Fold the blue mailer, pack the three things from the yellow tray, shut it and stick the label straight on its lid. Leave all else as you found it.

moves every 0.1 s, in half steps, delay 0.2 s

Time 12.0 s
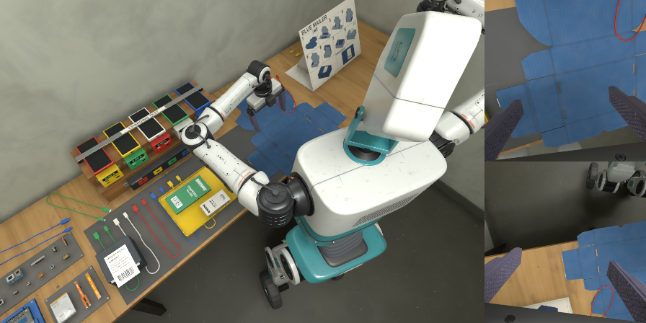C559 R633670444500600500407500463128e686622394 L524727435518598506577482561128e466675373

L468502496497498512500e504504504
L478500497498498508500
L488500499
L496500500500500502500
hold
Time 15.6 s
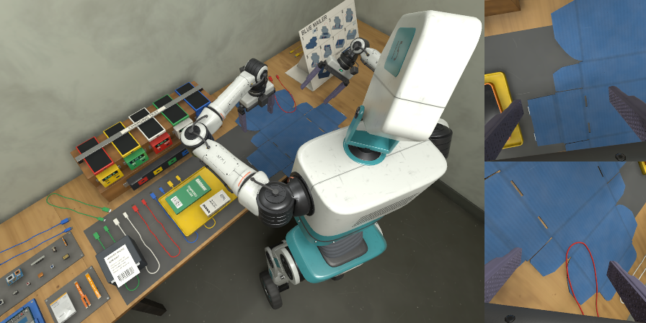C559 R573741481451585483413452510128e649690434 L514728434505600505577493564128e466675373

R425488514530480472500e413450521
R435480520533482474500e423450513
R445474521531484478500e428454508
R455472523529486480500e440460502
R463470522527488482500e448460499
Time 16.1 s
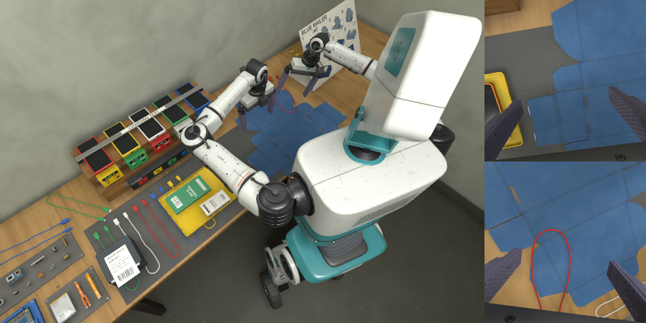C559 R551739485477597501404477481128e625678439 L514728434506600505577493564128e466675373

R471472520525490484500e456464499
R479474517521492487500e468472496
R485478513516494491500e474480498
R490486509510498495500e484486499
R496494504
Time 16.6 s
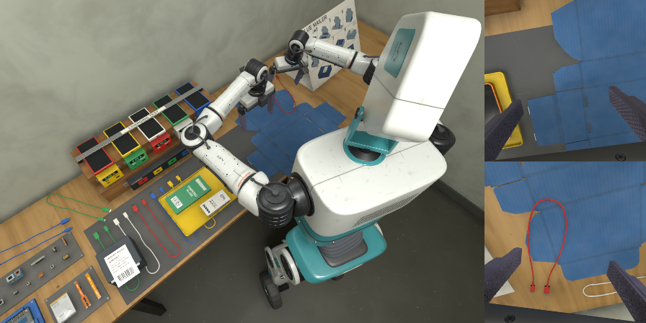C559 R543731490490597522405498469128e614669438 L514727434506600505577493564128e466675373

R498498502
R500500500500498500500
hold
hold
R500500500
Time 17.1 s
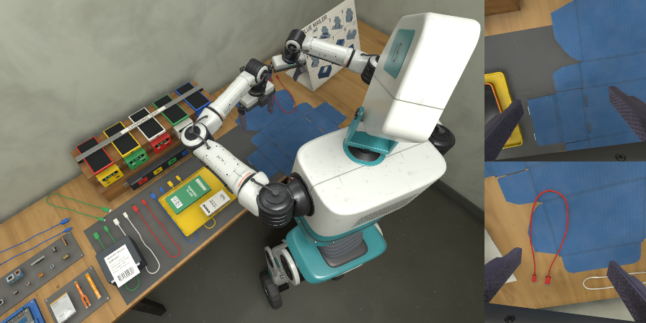C559 R542730491492597524405500468128e614668438 L514728434506600505577493564128e466675373

R500506500500500500496
R500538500504500502500
R498572500508500504500
R500590502510498503496
R500590502510498503500
R498590500510498503496
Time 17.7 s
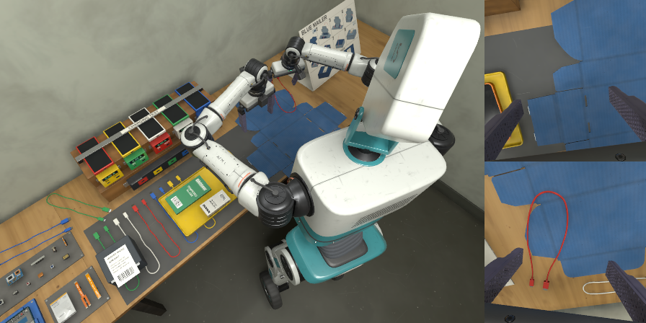C559 R542740491490595528405500467120e616675438 L514728434506600505577493564128e466675373

R500584500510500503500
R500564500506500502496
R500538500
R500516500500500502496
hold
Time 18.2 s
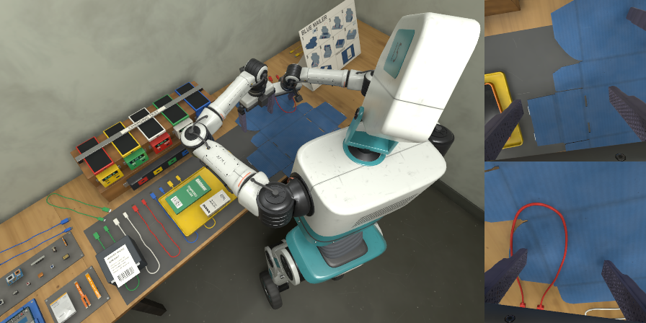C559 R542761491488593535406500467112e617684437 L514728434506600505577493564128e466675373

R500498500500500500496
hold
R500500500500500500496
hold
R500500500500500500496
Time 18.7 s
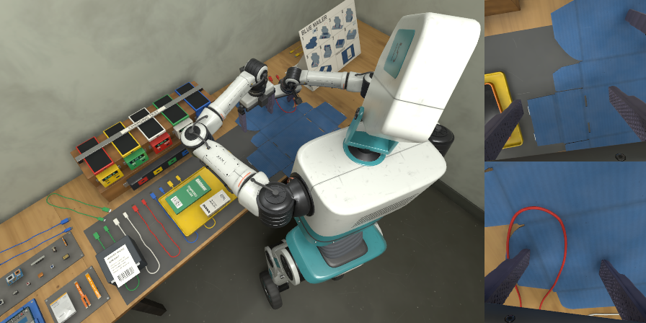C559 R542762491488593535406500467100e617684437 L514728434506600505577493564128e466675373

hold
R500498500500498500496
hold
R500500500500500500496
hold
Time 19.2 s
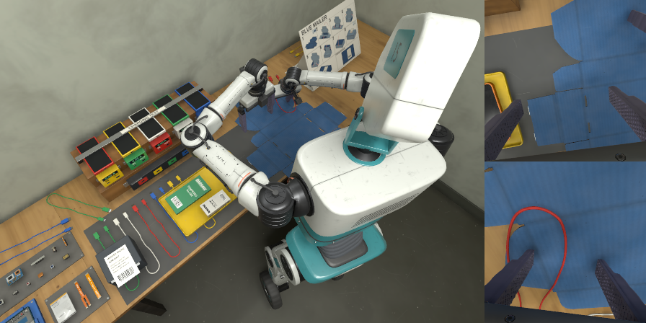C559 R542762491487593535406500466092e618684437 L514728434506600505577493564128e466675373

R500500500500500500496
hold
R500500500500500500496
hold
R500500500500500500496
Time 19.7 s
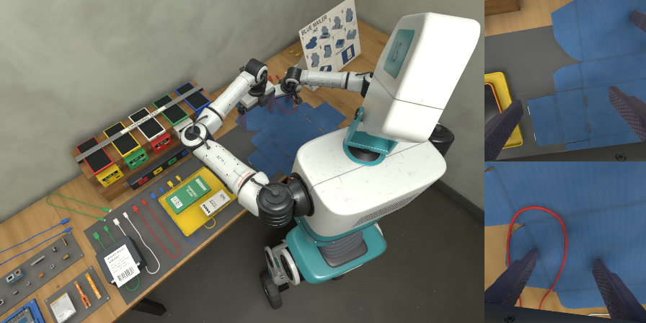C559 R542762491487593535406500466080e618684437 L514728434506600505577493564128e466675373

hold
R500500500500500500496
hold
R500500500500500500496
hold
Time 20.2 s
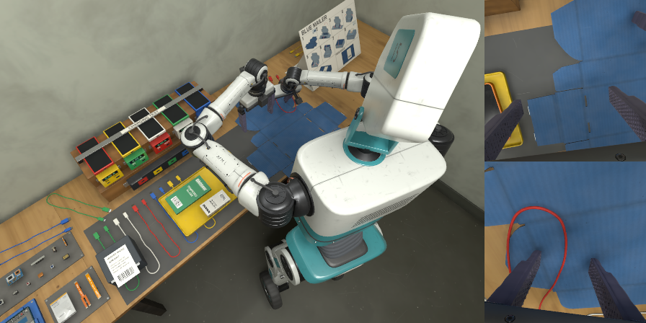C559 R542762491487593535406500466072e618684437 L514728434506600505577493564128e466675373

R500500500500500500496
hold
R500500500500500500496
hold
R500500500500500500496
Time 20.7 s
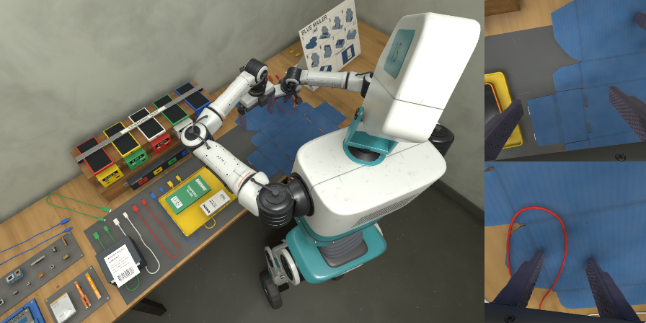C559 R542762491487593535406500466060e618684437 L514728434506600505577493564128e466675373

hold
R500500500500500500496
hold
R500500500500500500496
hold
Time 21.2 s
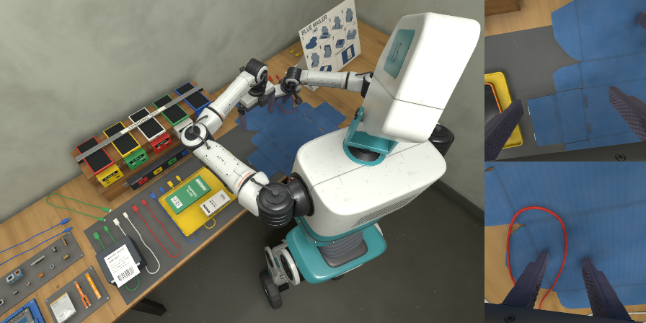C559 R542762491487593535406500466052e618684437 L514728434506600505577493564128e466675373

R500500500500500500496
hold
R500500500500500500496
hold
R500500500500500500496
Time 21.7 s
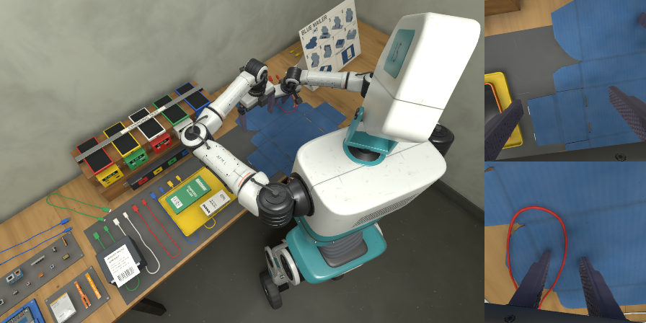C559 R542762491487593535406500466040e618684437 L514728434506600505577493564128e466675373

hold
R500500500500500500496
hold
R500500500500500500496
hold
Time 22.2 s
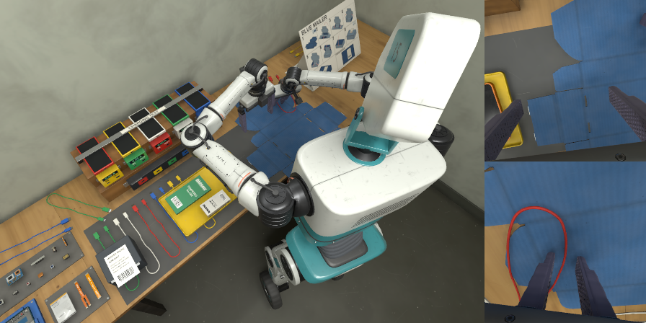C559 R542762491487593535406500466032e618684437 L514728434506600505577493564128e466675373

R500500500500500500496
hold
R500500500500500500496
hold
R500500500500500500496
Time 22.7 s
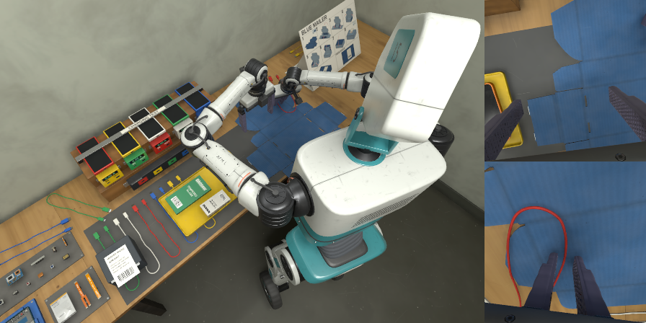C559 R542762491487593535406500466020e618684437 L514728434506600505577493564128e466675373

hold
R500500500500500500496
hold
R500500500500500500497
hold
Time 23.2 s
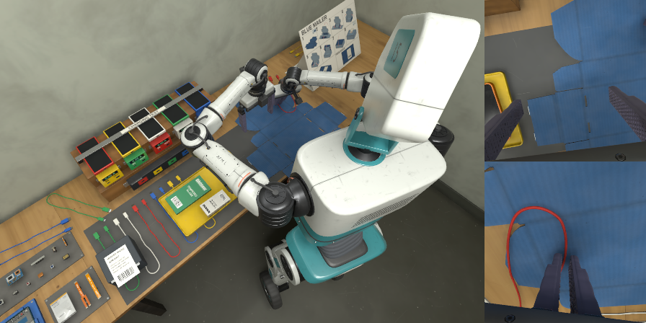C559 R542762491487593535406500466012e618684437 L514728434506600505577493564128e466675373

R500500500500500500497
hold
hold
R513486515502496498500
R528472530504492496500
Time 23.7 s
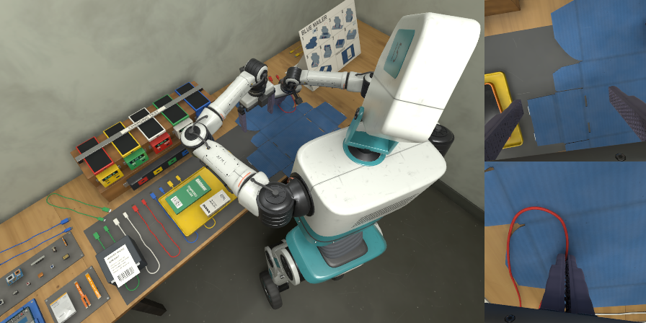C559 R542762491487593535406500466003e618684437 L514728434506600505577493564128e466675373

R541478542506488494500
R547494547508484492500
R551500553508484492500
R551500555508484492500
R551500555508482492500
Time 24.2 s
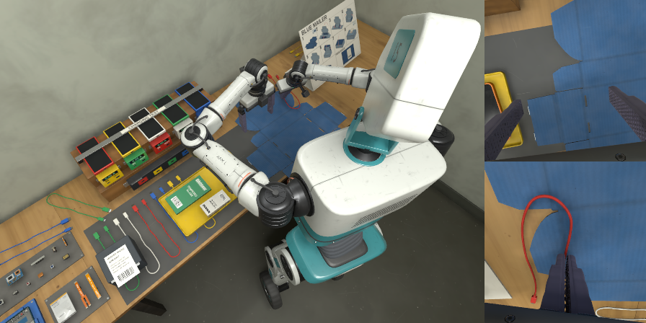C559 R551759501488592538410507457003e623682438 L514728434506600505577493564128e466675373

R549502551508484492500
R543514546508486494500
R534524536506488494513
R521518521
hold
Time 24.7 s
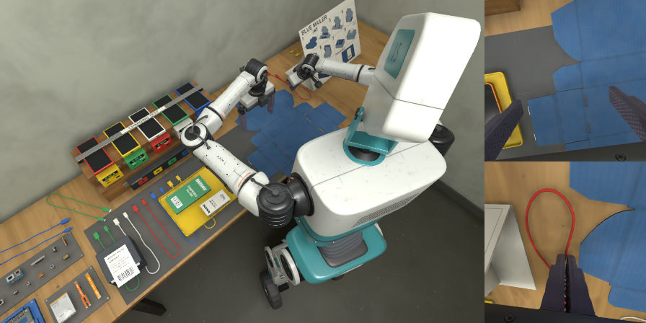C559 R564760514489590542418516445003e627683438 L514728434506600505577493564128e466675373

hold
hold
hold
hold
R500496500
R502488496500502500500 L500502500500500500489
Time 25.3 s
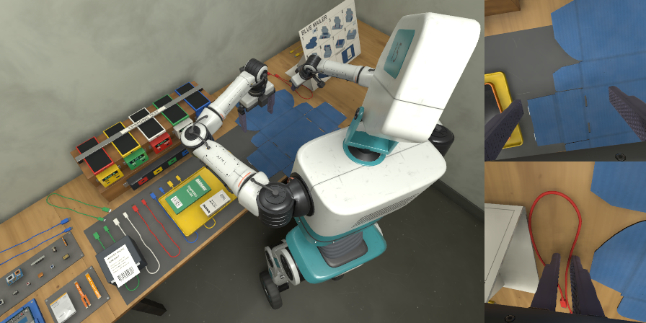C559 R565762516489590543419517443016e627683438 L514728434506600505577493564128e466675373

R506460470494518502500 L500516500
R513436443488540507496 L500530500500500500479
R512446431483564511500 L498538500
R510474431475580514500 L498538500500500500485
R506490436473586516500 L498538502
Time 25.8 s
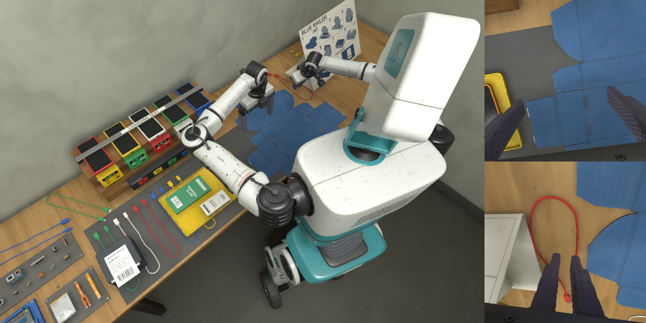C559 R567752508494592540409512460016e632677440 L514732435506600505577493564107e466678372

R506492438473588516497 L500538500500500500489
R504494436473588514500 L500536500
R502496436473588514497 L498536500500500500489
R500496438473588516500 L498538500
R501494444475582514500 L500534500
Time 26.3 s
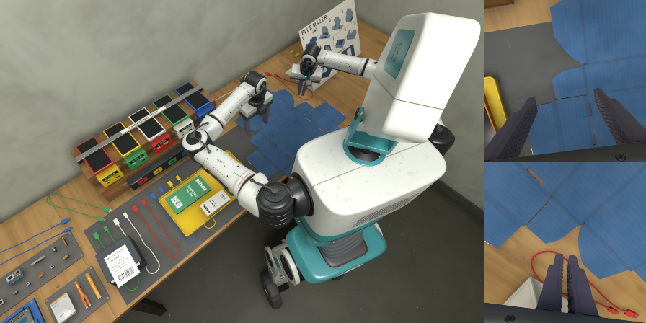C559 R569749490504599516408498538000e629677440 L514742435506600504577493564076e466683371

R502496464484552509500 L500522500
R499500488494518502500
R500500500498502500500
hold
R500508500 L502506502
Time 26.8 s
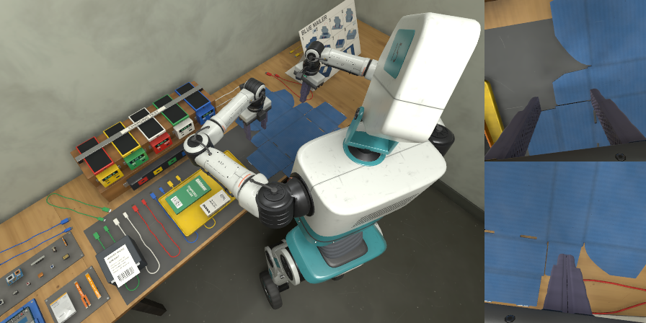C559 R569749481500600500436500577000e631678439 L514748435506600504577493564075e466685371

R502548500 L508546506
R502586498500500500500 L513586509
R502580498 L510582507
R500548500 L506550506
R500520500 L506522506
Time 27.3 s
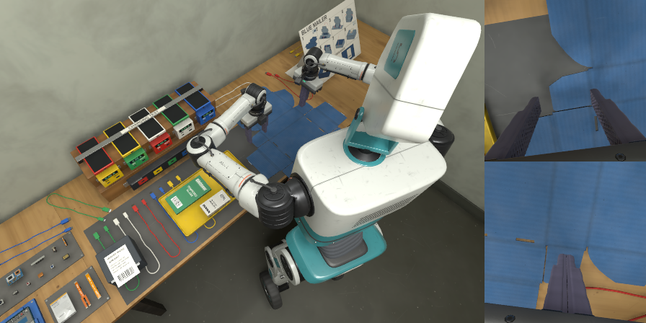C559 R569761481500600499436501577000e630685438 L516760436506600504577493564075e470691372

R500508500 L508508508
R498508498 L513508511
R496508496 L515506513
L515496513506502494500
L513486509509502489500
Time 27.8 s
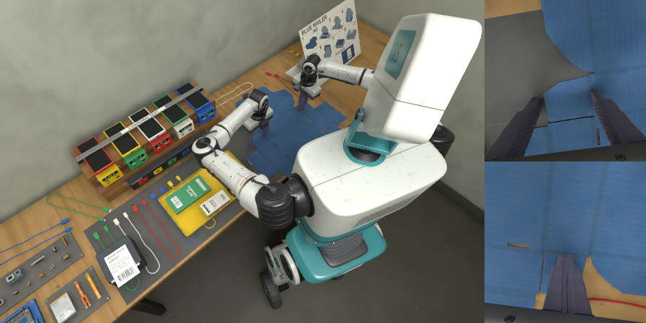C559 R569764481500600500436500577000e630685438 L517763437504600503577495564076e472692374

L508472506509500487500
L513460509507500490500
L517458513507502490500
L521458517509502489500
L525462521509500489500
